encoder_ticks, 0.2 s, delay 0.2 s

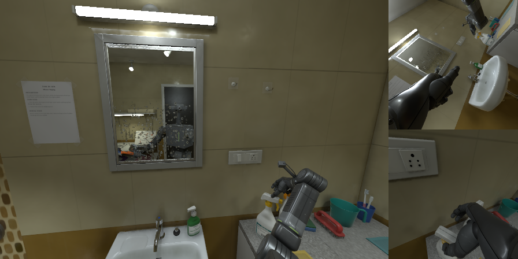R joints 21 48 88 85 13 -98 7, 151 -809 1114, 54 5 -84, 10 -100 0, 62, tips 14 8 124, 23 86 125, 6 85 125, -10 40 65, -21 39 60. L joints 10 40 -8 108 109 -58 -87, 427 158 1041, 49 -56 -67, 7 79 -61, 0, tips 69 -93 79, 22 -46 75, 5 -40 69, -11 -40 69, -29 -50 79. Torso joints 396. Base. Head -48 9. Camera 51 -71 1546, 66 -74 -16, -75 -67 0
2285,2599,3051,3012,2200,936,2124,62,14,8,124,23,86,125,6,85,125,-10,40,65,-21,39,60,2158,2507,1962,3278,3291,1393,1063,0,69,-93,79,22,-46,75,5,-40,69,-11,-40,69,-29,-50,79,396,0,0,2048,1499,2155

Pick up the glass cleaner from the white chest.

2282,2632,3061,3006,2202,907,2122,62,14,8,124,23,86,125,6,85,125,-10,40,66,-21,40,59,2158,2508,1962,3280,3289,1394,1063,0,65,-96,80,22,-46,71,5,-42,65,-12,-40,66,-29,-50,77,396,0,0,2048,1500,2155
